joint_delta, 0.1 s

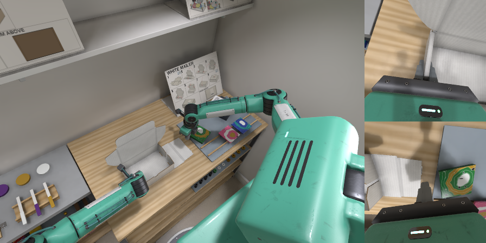R joints 71 45 -97 96 74 -72 36, 573 -249 880, 0 0 -100, 30 -95 0, 0. L joints 59 36 -100 109 17 -73 96, 550 129 844, 59 3 -80, 6 -100 0, 9. Torso joints 748. Base. Camera 112 206 1799, 48 -42 -77, -58 -81 8

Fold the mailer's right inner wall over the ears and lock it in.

R476493501479481516598501 L487495494488459501520491 T499 B500500500
